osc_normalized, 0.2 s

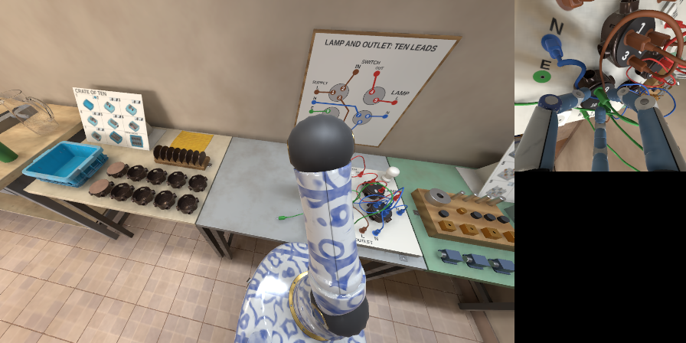R 440 -86 98, -2 -61 -79, 1 -79 61, 29, tips 0 -25 148, 18 11 147, -18 10 147. Base. Head 12 52. Camera 14 166 716, 61 12 -78, 20 -98 0

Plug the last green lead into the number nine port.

[-0.002, 0.092, 0.183, 0.000, 0.000, 0.000, 0.55, 0.000, 0.000, 0.000, 0.000, 0.000, 0.000, 0.000, 0.000, 0.000, 0.000, 0.001, 0.001, 0.000, 0.000]
